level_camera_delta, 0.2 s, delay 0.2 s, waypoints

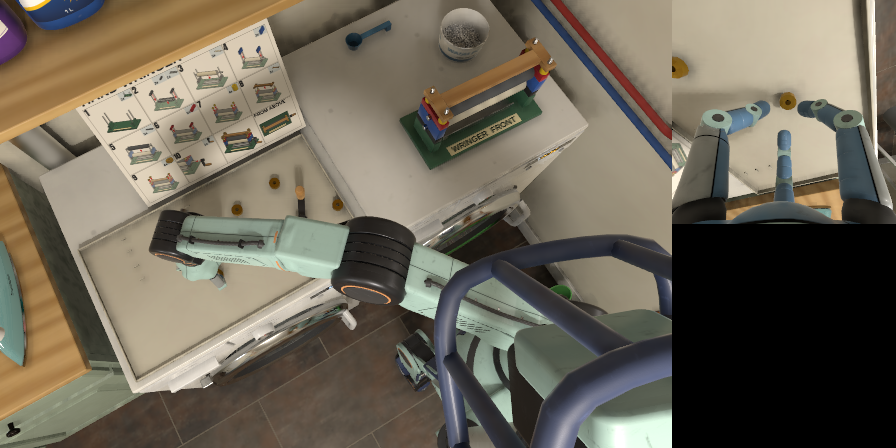R -264 1059 222, 0 100 0, -42 0 -91, 37, tips 0 -27 147, 23 13 147, -23 14 147. Base. Camera 1125, 0 96 29, 100 0 0

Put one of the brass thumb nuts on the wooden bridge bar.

R500500500500500500501t500500500i500500500m501499500 B500500500
